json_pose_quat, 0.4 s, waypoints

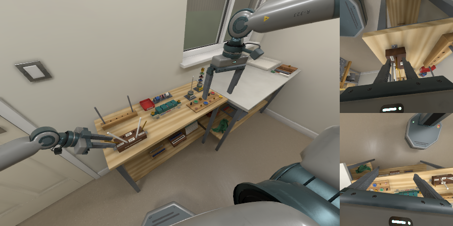R 478 -384 324, 0 0 -100, 0 100 0, 128. L 557 170 73, 19 -63 -75, 96 28 1, 42. Camera 132 -27 629, 68 -23 -70, -33 -94 0
{"right": {"position": [0.478, -0.384, 0.324], "rotation": [0.001, 0.000, -1.000, 0.000], "gripper": 0.128}, "left": {"position": [0.557, 0.170, 0.073], "rotation": [0.283, 0.564, 0.747, -0.209], "gripper": 0.042}}

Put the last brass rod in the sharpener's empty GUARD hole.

{"left": {"position": [0.545, 0.213, 0.158], "rotation": [0.284, 0.563, 0.747, -0.209]}}
